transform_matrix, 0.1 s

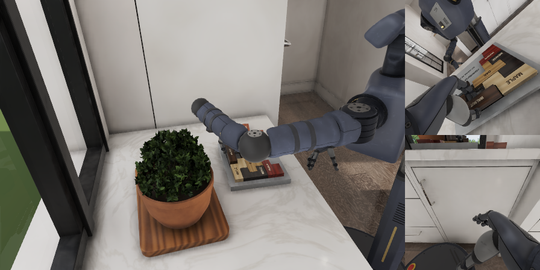R 236 -74 711, -33 49 -81, 83 56 -1, 96, tips 15 -12 123, 21 106 124, 4 106 125, -13 107 122, -28 104 102. L 474 330 943, 3 -2 -100, 66 75 0, 24, tips 15 -27 124, 23 -66 125, 7 -66 125, -10 -43 56, -22 -42 51. Base. Camera -142 1123 1649, 59 -61 -53, -74 -66 -6
right matrix: -0.448 0.829 -0.334 0.236 0.672 0.559 0.486 -0.074 0.589 -0.007 -0.808 0.711; gripper: 0.096; thumb: 0.015 -0.012 0.123; index: 0.021 0.106 0.124; middle: 0.004 0.106 0.125; ring: -0.013 0.107 0.122; little: -0.028 0.104 0.102
left matrix: -0.750 0.661 0.026 0.474 0.661 0.750 -0.021 0.330 -0.033 0.001 -0.999 0.943; gripper: 0.024; thumb: 0.015 -0.027 0.124; index: 0.023 -0.066 0.125; middle: 0.007 -0.066 0.125; ring: -0.010 -0.043 0.056; little: -0.022 -0.042 0.051
base: 0.000 0.000 0.000

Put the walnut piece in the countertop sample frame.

left matrix: -0.750 0.661 0.026 0.473 0.661 0.750 -0.022 0.331 -0.034 0.001 -0.999 0.934; gripper: 0.008; thumb: 0.017 -0.047 0.118; index: 0.022 -0.056 0.122; middle: 0.006 -0.056 0.121; ring: -0.010 -0.042 0.056; little: -0.021 -0.041 0.052
